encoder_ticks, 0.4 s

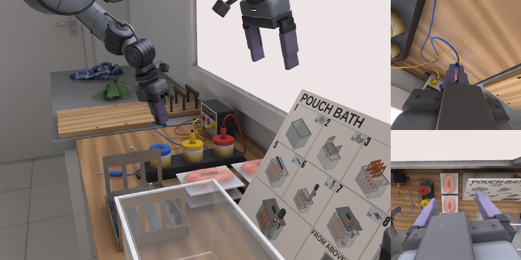R joints -32 4 -4 133 1 -86 4, 305 -234 1128, 28 0 -96, 0 -100 0, 94. L joints -9 37 -55 95 0 -49 -97, 233 183 890, 24 -4 -97, -31 94 -12, 10. Torso joints 748. Base. Camera -232 -859 1274, 46 82 -35, 87 -50 -2
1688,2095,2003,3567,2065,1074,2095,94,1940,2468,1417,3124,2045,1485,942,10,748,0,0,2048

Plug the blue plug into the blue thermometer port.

1689,2094,2005,3568,2064,1071,2094,94,2056,2494,1227,2995,2301,1716,616,0,747,0,0,2048
